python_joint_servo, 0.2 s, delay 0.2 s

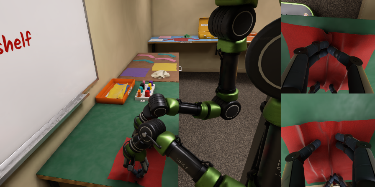R joints -27 -13 123 -19 -75 -151, 400 -93 20, -2 -1 -100, -100 4 2, 33, tips 0 -26 145, 12 24 147, -12 25 147. L joints -31 -12 121 -19 -74 -150, 401 68 15, -1 0 -100, 100 -2 -1, 0, tips 0 6 143, 12 -7 145, -12 -7 145. Torso joints 599. Base. Camera 250 513 614, 22 -86 -46, -97 -22 -6
right.servo_j([-0.479, -0.234, 2.140, -0.330, -1.313, -2.640])
right.gripper.move(0.033)
right.move_thumb(0.000, -0.026, 0.145)
right.move_index(0.012, 0.024, 0.147)
right.move_middle(-0.012, 0.025, 0.147)
left.servo_j([-0.540, -0.214, 2.107, -0.334, -1.291, -2.626])
left.gripper.move(0.000)
left.move_thumb(0.000, 0.006, 0.143)
left.move_index(0.012, -0.007, 0.145)
left.move_middle(-0.012, -0.007, 0.145)
torso.move(0.599)
base.move(0.000, 0.000, 0.000)

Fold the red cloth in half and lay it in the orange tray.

right.servo_j([-0.478, -0.239, 2.118, -0.332, -1.288, -2.632])
right.move_thumb(0.000, -0.026, 0.146)
right.move_index(0.012, 0.025, 0.147)
right.move_middle(-0.012, 0.024, 0.147)
left.servo_j([-0.539, -0.214, 2.103, -0.334, -1.288, -2.625])
left.move_thumb(0.000, 0.006, 0.142)
left.move_index(0.012, -0.006, 0.144)
left.move_middle(-0.012, -0.006, 0.144)
